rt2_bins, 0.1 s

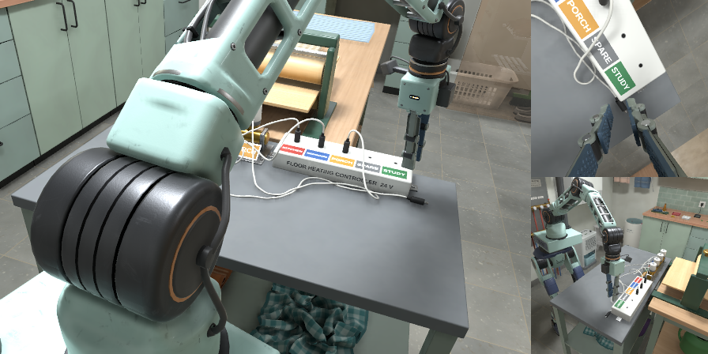R 688 -88 112, 14 -8 -99, 99 -8 14, 24. Base. Camera -147 -200 538, 74 39 -55, 51 -85 8

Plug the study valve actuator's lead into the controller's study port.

0 131 120 117 124 136 141 210 128 128 128
